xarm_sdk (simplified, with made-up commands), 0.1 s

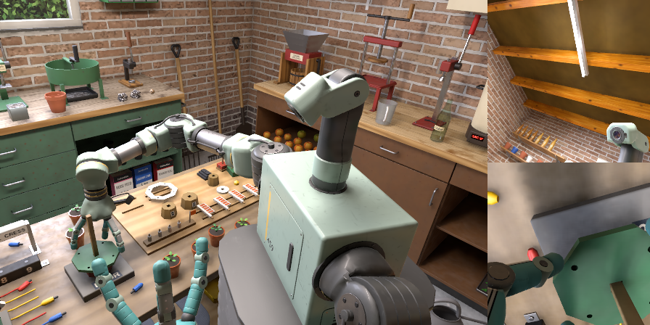R 486 -419 91, 2 5 -100, 31 95 5, 98, tips 0 -14 146, 69 38 147, -69 38 147. L 340 115 475, 5 -56 82, -6 82 57, 142, tips 0 82 147, 71 -41 147, -71 -41 147. Base. Camera 340 469 813, -27 -84 -48, -96 28 5
right.set_servo_cartesian([486.0, -418.7, 90.8, 177.1, 0.1, 162.0])
right.set_gripper_position(585)
right.move_thumb(0.0, -13.6, 146.2)
right.move_index(68.7, 38.2, 147.4)
right.move_middle(-68.6, 38.1, 147.3)
left.set_servo_cartesian([339.7, 115.2, 474.7, 34.5, 0.2, 4.5])
left.set_gripper_position(850)
left.move_thumb(0.0, 82.0, 146.6)
left.move_index(71.1, -41.1, 146.5)
left.move_middle(-71.1, -41.0, 146.5)
base.move(0.0, 0.0, 0.0)

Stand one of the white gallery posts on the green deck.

right.set_servo_cartesian([485.1, -418.8, 145.0, 177.1, 0.1, 162.0])
right.set_gripper_position(709)
right.move_thumb(0.0, -43.6, 147.2)
right.move_index(70.2, 39.5, 147.4)
right.move_middle(-70.1, 39.4, 147.4)
left.set_servo_cartesian([339.4, 115.5, 474.8, 34.4, 0.2, 4.5])
